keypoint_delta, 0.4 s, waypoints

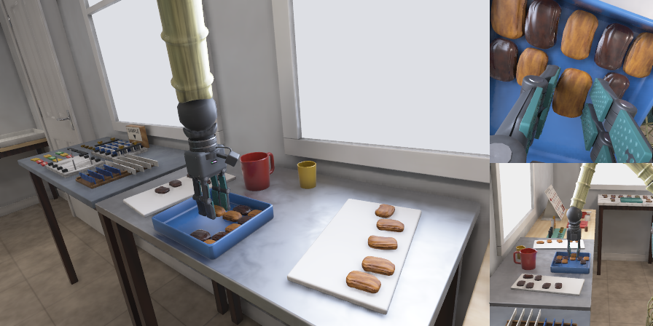R -116 326 674, 0 100 1, -67 1 -74, 36. Base. Camera 391, -4 32 95, 99 12 0

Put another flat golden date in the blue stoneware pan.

R499519500498501496504501502 B501500500
